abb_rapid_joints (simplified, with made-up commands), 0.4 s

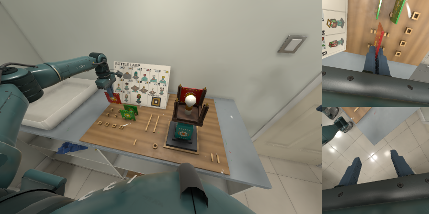R joints 107 72 -79 108 -75 114 -23, 379 -361 364, 0 1 -100, 88 -47 0, 63. L joints 92 48 -99 57 -85 84 -82, 569 422 172, 0 0 -100, -100 1 0, 3. Torso joints 412. Base. Head 12 43. Camera 111 17 565, 72 15 -68, 21 -98 0
T_ROB_R: MoveAbsJ [107.0,72.5,-78.5,108.0,-75.3,114.0,-22.7], v10, fine, tool0;
T_ROB_R: g_MoveTo 62.6;
T_ROB_L: MoveAbsJ [91.8,48.4,-99.4,57.4,-84.5,83.7,-81.6], v10, fine, tool0;
T_ROB_L: g_MoveTo 3.4;
Set_torso [412.0];
Set_base [0.0,0.0,0.0];
Set_head [12.0,42.9];

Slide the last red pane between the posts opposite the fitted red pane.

T_ROB_R: MoveAbsJ [106.8,72.7,-78.7,108.3,-75.5,113.7,-22.8], v10, fine, tool0;
T_ROB_L: MoveAbsJ [99.0,49.9,-99.8,75.2,-83.4,88.6,-65.5], v300, fine, tool0;
T_ROB_L: g_MoveTo 0.4;
Set_torso [414.5];
Set_base [0.1,0.0,0.0];
